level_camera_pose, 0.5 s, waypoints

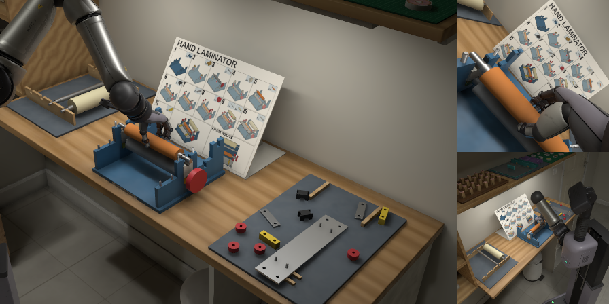R -182 805 1309, -1 100 1, 66 0 75, 30, tips 12 18 104, 18 60 105, 3 61 105, -10 61 102. Base. Camera 1779, 1 54 84, 100 -2 0
R454701577499600501566500575030t500500500i500500500m500500500r500500500 B500500500

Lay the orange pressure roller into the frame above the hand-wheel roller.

R454703577499600500566500575015t501528490i499486496m501492498r499496499
